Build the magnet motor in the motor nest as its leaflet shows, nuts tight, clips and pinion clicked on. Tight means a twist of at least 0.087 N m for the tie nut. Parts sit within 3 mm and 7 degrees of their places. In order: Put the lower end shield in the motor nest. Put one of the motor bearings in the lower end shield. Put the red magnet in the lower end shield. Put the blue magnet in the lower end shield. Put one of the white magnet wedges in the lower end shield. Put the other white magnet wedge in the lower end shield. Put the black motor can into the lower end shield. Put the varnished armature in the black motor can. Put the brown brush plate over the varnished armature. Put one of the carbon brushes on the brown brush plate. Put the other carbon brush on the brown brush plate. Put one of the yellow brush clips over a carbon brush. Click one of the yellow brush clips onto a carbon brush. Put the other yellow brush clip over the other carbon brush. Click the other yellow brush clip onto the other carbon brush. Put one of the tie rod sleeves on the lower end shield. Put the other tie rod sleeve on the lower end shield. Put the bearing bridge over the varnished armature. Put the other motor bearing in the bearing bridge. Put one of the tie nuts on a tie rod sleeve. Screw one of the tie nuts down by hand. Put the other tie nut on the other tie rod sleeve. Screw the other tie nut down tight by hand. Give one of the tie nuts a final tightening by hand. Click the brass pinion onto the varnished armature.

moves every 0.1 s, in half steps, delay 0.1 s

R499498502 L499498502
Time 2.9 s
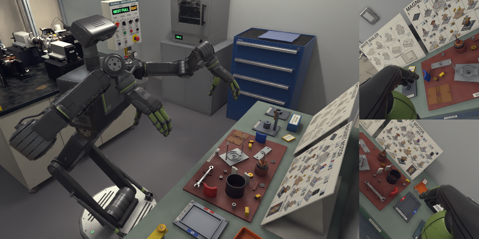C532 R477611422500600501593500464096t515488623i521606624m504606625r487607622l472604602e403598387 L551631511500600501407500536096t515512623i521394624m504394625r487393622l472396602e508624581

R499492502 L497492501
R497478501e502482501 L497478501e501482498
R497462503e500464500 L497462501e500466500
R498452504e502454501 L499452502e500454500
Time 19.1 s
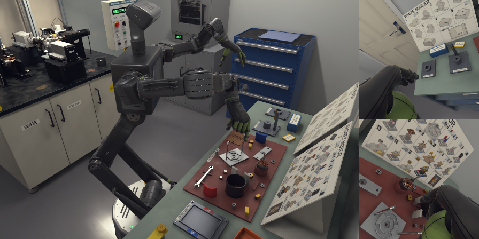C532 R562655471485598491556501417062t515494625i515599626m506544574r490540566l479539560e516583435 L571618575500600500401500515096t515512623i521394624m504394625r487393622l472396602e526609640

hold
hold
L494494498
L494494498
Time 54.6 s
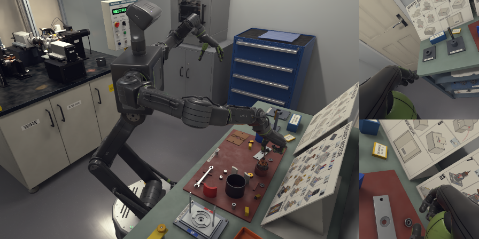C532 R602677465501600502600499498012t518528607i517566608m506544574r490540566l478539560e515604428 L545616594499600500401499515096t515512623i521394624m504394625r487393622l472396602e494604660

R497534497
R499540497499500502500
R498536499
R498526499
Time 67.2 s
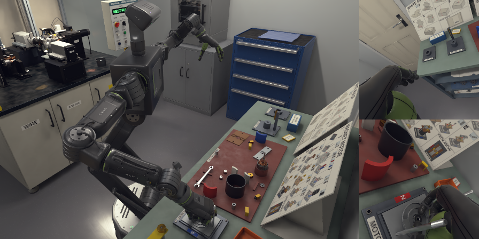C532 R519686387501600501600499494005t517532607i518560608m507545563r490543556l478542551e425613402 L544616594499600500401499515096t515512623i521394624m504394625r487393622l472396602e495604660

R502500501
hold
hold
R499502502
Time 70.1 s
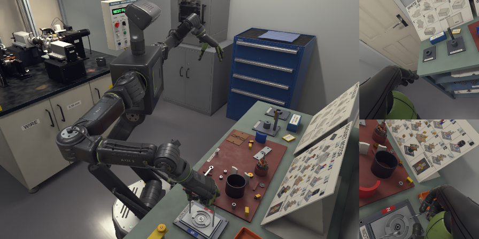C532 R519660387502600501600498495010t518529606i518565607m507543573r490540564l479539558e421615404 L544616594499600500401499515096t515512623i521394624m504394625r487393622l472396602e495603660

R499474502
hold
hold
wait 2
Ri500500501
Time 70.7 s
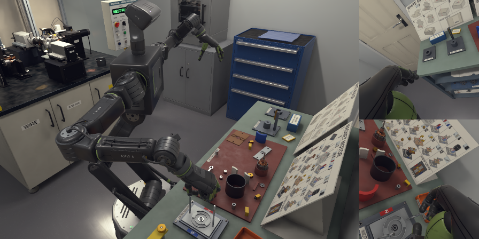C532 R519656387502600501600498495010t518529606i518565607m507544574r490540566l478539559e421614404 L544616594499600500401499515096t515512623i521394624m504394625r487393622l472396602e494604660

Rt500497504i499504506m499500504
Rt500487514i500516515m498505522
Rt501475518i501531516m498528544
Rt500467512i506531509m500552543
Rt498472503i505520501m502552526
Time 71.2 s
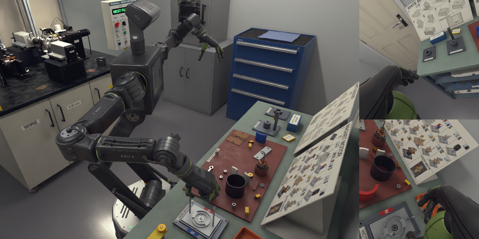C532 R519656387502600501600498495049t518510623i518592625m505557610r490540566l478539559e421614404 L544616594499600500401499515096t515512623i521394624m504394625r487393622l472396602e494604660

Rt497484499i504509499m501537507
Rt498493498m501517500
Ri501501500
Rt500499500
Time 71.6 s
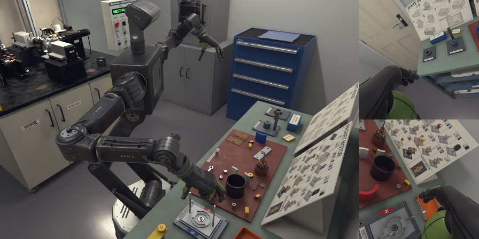C532 R519656387502600501600498495096t515489623i523606624m506605625r490540566l478539559e421614404 L544616594499600500401499515096t515512623i521394624m504394625r487393622l472396602e494604660

Rm500501500
hold
R501496503t500509501i500496501m500494500
R503480508498492499500t500517501i500488501m500487500
R506462518497480501500i500487501m500487500
R510466528496468500500t500513500i500489500m500487500
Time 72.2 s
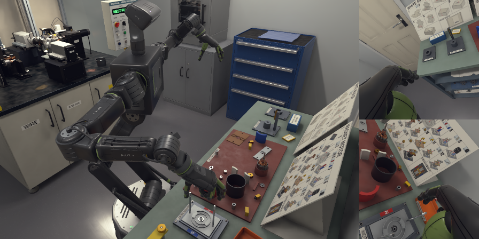C532 R519654388502600500600498499082t516500624i523597626m506597625r490540566l478539559e422614403 L544616593499600500401499515096t515512623i521394624m504394625r487393622l472396602e494604660

R513484536494458500500t500514500i500489499m500488500
R514498538494454500500t500515500i500489499m500488500
R514506540496452498500t500514500i500488500m500488500
R514512540496452498500t500510500i500487500m500488500e523500492
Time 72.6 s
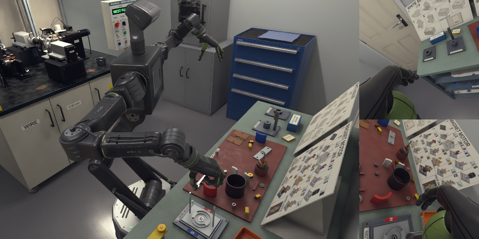C532 R522651396503600496595498530051t515517624i523582625m506582625r490540566l478539559e425613402 L544616594499600500401499515096t515512623i521394624m504394625r487393622l472396602e494604660

R512514540496454498500t500508500i500488500m500488500
R512512540494454498500t500498500i500499500m500499500
R512514540495454496500t500508499i500497500m500496499r500500499l501500499
R512518540497454497500t500502500i500496500m500496500r500500501l501500500
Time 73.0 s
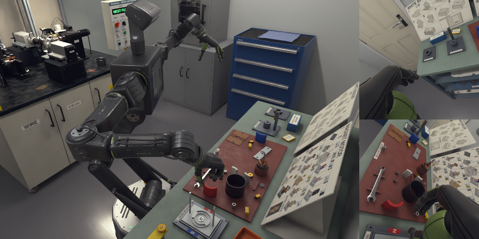C532 R525654404507600493579499561034t515523624i523572625m506572625r490540566l478539559e431611400 L544616594499600500401499515096t515512623i521394624m504394625r487393622l472396602e495604660

R512522540497454497500t500503500i500496500m500496500
R512536538497454497500t500501500i500499500m500499500r500500501
R511548535498456495500t501512497i499495499m500495498r500500498l500500499
R509554525498468495500t500503500i500499500m500498500r500500499l499500500
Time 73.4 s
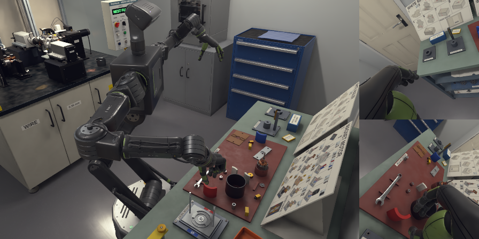C532 R528661412512599494554499584025t515528624i523568625m506568625r490540566l479539559e438609398 L544616594499600500401499515096t515512623i521394624m504394625r487393622l472396602e495604660

R503552514499484497500t500508498i500495499m500495499r500500498l500500498
R500534506500494500500t499493502i501501501m500502502r500500501l500500501
Rm500502501
hold
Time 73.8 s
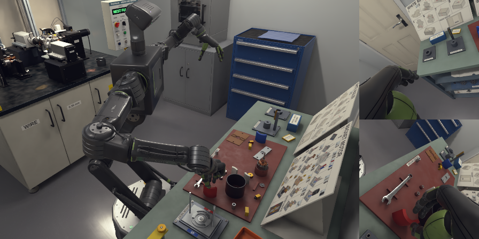C532 R529670415514599494544499590018t515532624i524565625m506565625r490540565l479539559e442607397 L544616594499600500401499515096t515512623i521394624m504394625r487393622l472396602e495604660

hold
hold
R499520502
R499540502
R500538500
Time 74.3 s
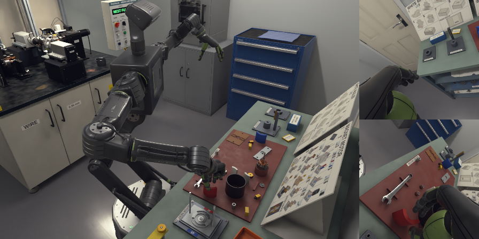C532 R529671415514599494544499590024t515527625i524567626m506567625r490540566l479539560e443607397 L544616594499600500401499515096t515512623i521394624m504394625r487393622l472396602e495604660

R498524499
R497512501
hold
hold
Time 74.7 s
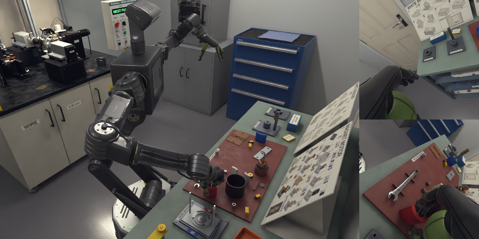C532 R529678415514599494544499590024t515527625i524567626m506567625r490540566l479539560e445607397 L544616594499600500401499515096t515512623i521394624m504394625r487393622l472396602e495604660

hold
Rt500507500i500494500m500495500
hold
Ri500494500m500495500
Rt500505500i500494500m500495500
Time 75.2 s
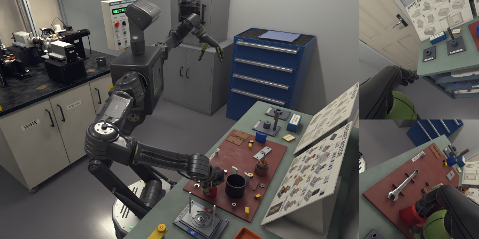C532 R529678415514599494544499590016t515532625i524562626m506563625r490540566l479539560e445607397 L544616594499600500401499515096t515512623i521394624m504394625r487393622l472396602e495604660

Rt500505500i500494500m500495500
Rt500505500i500493500m500494500
Rt500502499i499497499m500499499
Rt501511496i498494498m499496498r500500499l500500499
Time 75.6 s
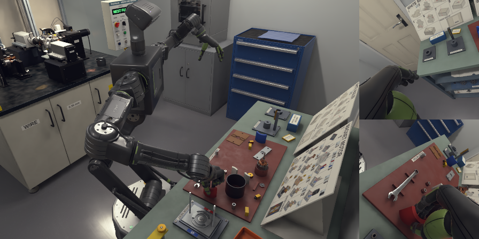C532 R529678415514599494544499590007t515536625i524557626m507558626r490540566l479539560e445607397 L544616594499600500401499515096t515512623i521394624m504394625r487393622l472396602e495604660

Rt503522491i497491495m499492495r500500497l501500497
Rt504527488i497487494m499489494
R500494500r500500497l501500497
R500490500t503524490m499489495r500500497l501500498
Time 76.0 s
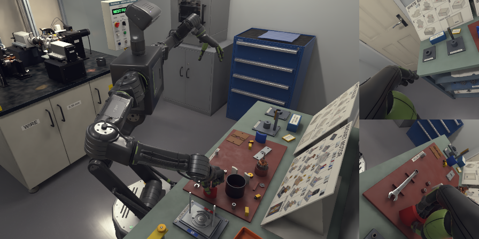C532 R529678415514599494544499590004t515538624i523557626m506557625r490540564l479539557e445607397 L544616594499600500401499515096t515512623i521394624m504394625r487393622l472396602e495604660

R499484502i498486494r500500497l500500498
R499478502r500500497l500500498
R499480502
Rr500501497l500501498
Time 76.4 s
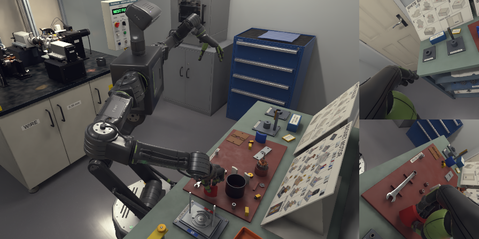C532 R529675415514599494544499590004t514538624i523557626m506557625r490540560l479539555e444607397 L544616594499600500401499515096t515512623i521394624m504394625r487393622l472396602e495604660

hold
hold
R498472499501506498500r499501498l500501498
R497448497501516498500
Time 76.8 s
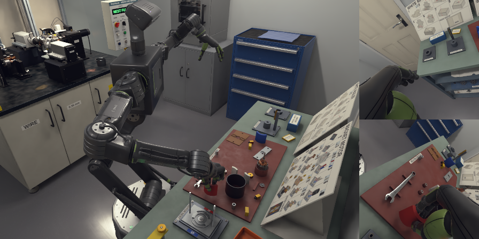C532 R529674415514599494544499590004t514538624i523556626m506557625r490541558l479540553e444607397 L544616594499600500401499515096t515512623i521394624m504394625r487393622l472396602e495604660

R496448494500530500500
R497462492500544500500r500502499l500501499e461516510
R498474490503550499500e459518509
R498484490503550499500e466518510
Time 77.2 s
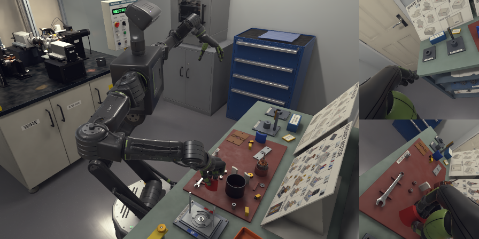C532 R528665413513599492562498578004t514538624i523556626m506557625r490542556l478541551e436609398 L544616594499600500401499515096t515512623i521394624m504394625r487393622l472396602e495604660

R496492490500550500500e468508508
R495496491500550500500e473504508
R497496492501550498500e473504508
R498496490501550498500
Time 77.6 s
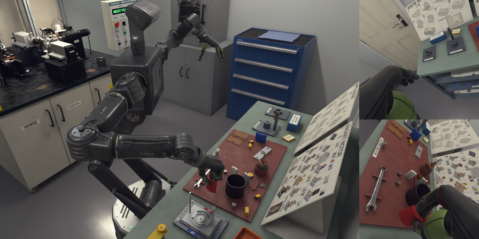C532 R528663411509599489586497551004t514538624i523556626m506557625r490543556l478542550e430611400 L544616594499600500401499515096t515512623i521394624m504394625r487393622l472396602e495604660

R498496490501550498500
R498498490501550498500
R498498490501550498500
R498496488500550500500
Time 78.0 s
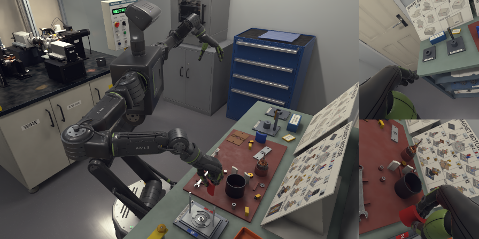C532 R527663408506599488599496516004t514538624i523556626m506557625r490543556l478542550e426612401 L544616594499600500401499515096t515512623i521394624m504394625r487393622l472396602e495604660

R498496488500550500500e510504498
R498496490501550498500
R498496490501550498500
R496498490500550500500
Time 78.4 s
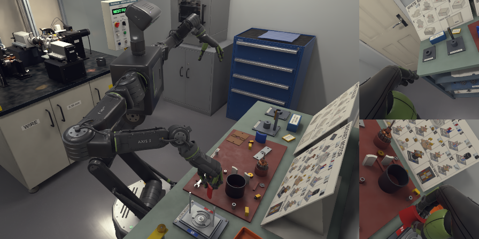C532 R526663406502599488598496479004t514538624i523556625m506557625r490543556l478542550e427612401 L544616594499600500401499515096t515512623i521394624m504394625r487393622l472396602e495604660

R498498490500550500500
R498496490500550500500
R498496490498550499500
R498496490498550499500
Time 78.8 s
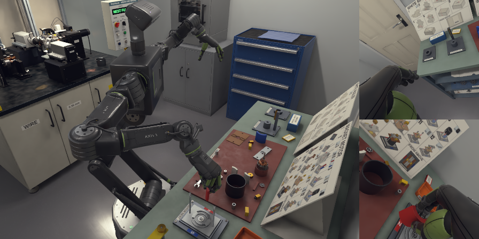C532 R525663404497599489584496445004t514538624i523556626m506557625r490543556l478542550e433610399 L544616594499600500401499515096t515512623i521394624m504394625r487393622l472396602e495604660

R498496490500550500500
R498496488500550500500
R496496488498550499500
R496498490498550499500
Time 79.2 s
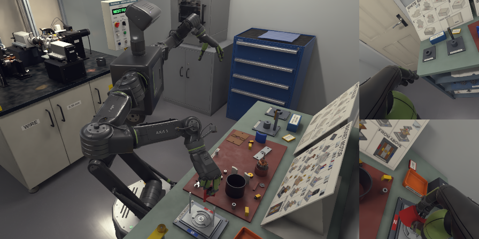C532 R525663401493599491558496419004t514538624i523556626m506557625r490543556l478542550e443607397 L544616594499600500401499515096t515512623i521394624m504394625r487393622l472396602e495604660

R496496490500550500500
R498496490500550500500e549484501
R498496490498548499500e549482503
R498496490497548501500e547484502
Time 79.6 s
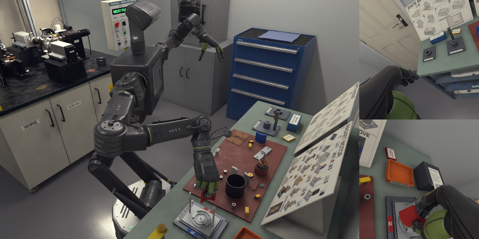C532 R524663399490599494524497403004t514538624i523556625m506557625r490543556l478542550e453605397 L544616594499600500401499515096t515512623i521394624m504394625r487393622l472396602e495604660

R496498490499550502500e544488503
R496498490500550500500
R498502490500550500500
R498506490499548502500
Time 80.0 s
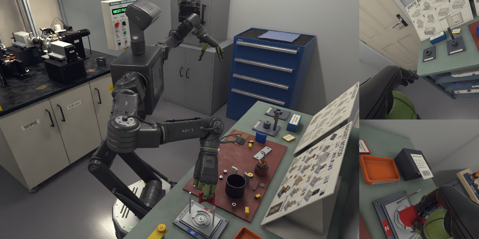C532 R523663397488599498487497401004t514538624i523556626m506557625r490543556l478542550e462602398 L545616594499600500401499515096t515512623i521394624m504394625r487393622l472396602e495604660

R496518490499548502500
R496530490498546499500
R497542492498532499500
R497542497500516500500
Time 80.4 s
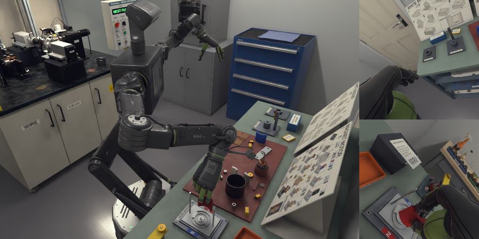C532 R523667394488599502453496412004t514538624i523556626m506557625r490543556l478542550e470602399 L545616594499600500401499515096t515512623i521394624m504394625r487393622l472396602e495604660

R496526498500506500500e514502504
hold
R499496502
hold
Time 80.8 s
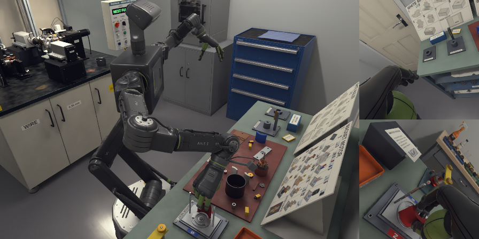C532 R523674394488599503446496416004t514538624i523556626m506557625r490543556l478542550e472603400 L545616594499600500401499515096t515512623i521394624m504394625r487393622l472396602e494603660

hold
hold
R497498501t502523490i497486494
R496498500
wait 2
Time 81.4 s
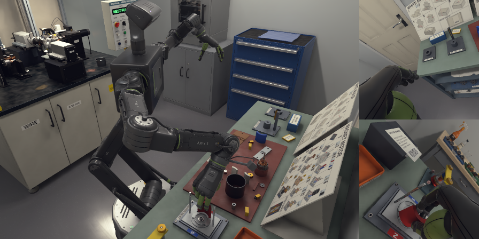C532 R523674394488599503446496416004t514538624i523556625m505557625r490543556l478542550e472603399 L545616594499600500401499515096t515512623i521394624m504394625r487393622l472396602e494603660

hold
R499500502499502502500
R499502502
R499502502
hold
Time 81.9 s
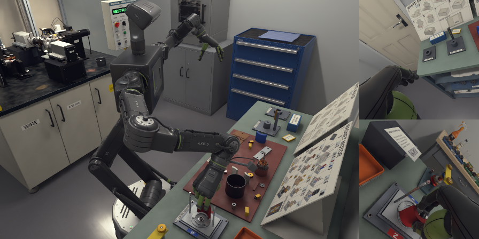C532 R523674394487599503445495416004t514538624i522557625m505557625r490543556l478542550e473603400 L545616594499600500401499515096t515512623i521394624m504394625r487393622l472396602e494603660

R497498501
R497498501
hold
R500498500
R499498502
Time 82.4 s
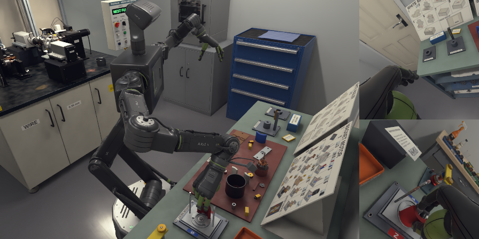C532 R523675394487599503445495416004t514538624i522557625m505557625r490543556l478542550e473604400 L545616594499600500401499515096t515512623i521394624m504394625r487393622l472396602e494603660

R498498504
R497498503
R497498501
R497500501
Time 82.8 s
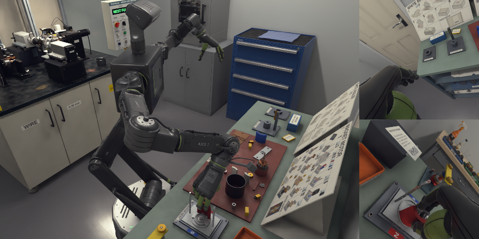C532 R523675394487599503445495416004t514538624i522557625m505557625r490543556l478542550e473604400 L545616594499600500401499515096t515512623i521394624m504394625r487393622l472396602e494603660

R500500500
R500500500
R499500502
hold
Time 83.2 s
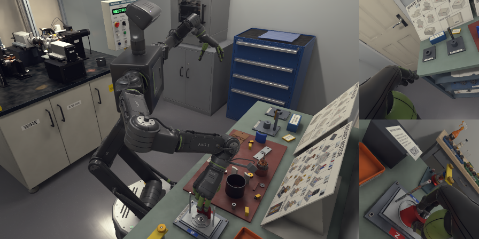C532 R523676394487599503445495416004t514538624i522557625m505557625r490543556l478542550e474604400 L545616594499600500401499515096t515512623i521394624m504394625r487393622l472396602e494603660

R497498501
hold
hold
Rt501517494i499489496m500491496
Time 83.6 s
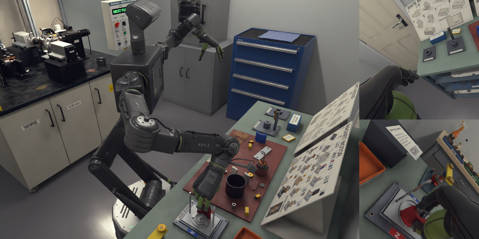C532 R523676394487599503445495416004t514538624i522557625m505557625r490543556l478542550e474604400 L545616594499600500401499515096t515512623i521394624m504394625r487393622l472396602e494603660

Rt500506498i500496499m500497499
Rt500499500i500501500m500501500
Rt500497500i499503500m500503500
Rt500496500i500505500m500505500
